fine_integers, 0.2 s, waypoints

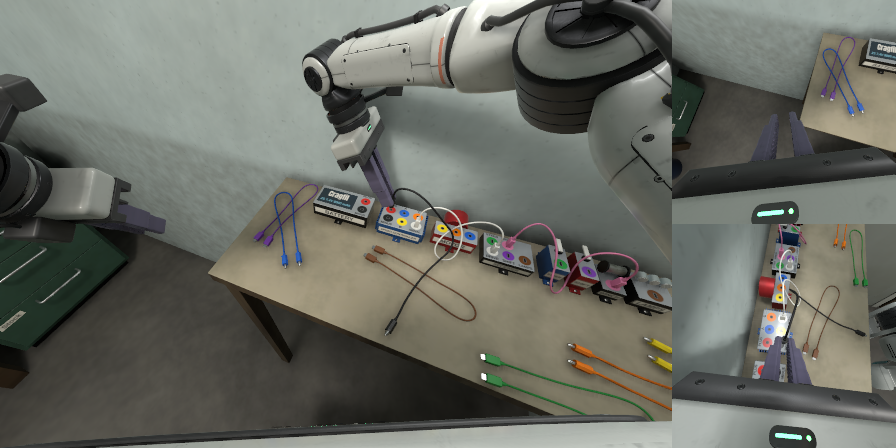R 515 -125 983, -21 -46 -86, -91 41 0, 11. L 411 291 1036, 47 1 -88, 0 -100 -1, 21. Base. Head -2 50. Camera 147 -3 1338, 65 -3 -76, -4 -100 0
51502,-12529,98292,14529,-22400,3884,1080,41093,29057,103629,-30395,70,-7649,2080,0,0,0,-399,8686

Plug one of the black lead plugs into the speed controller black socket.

52180,-12758,96095,14603,-22459,3961,0,41088,29031,103628,-30405,70,-7648,2080,0,-3,-1,-404,8681
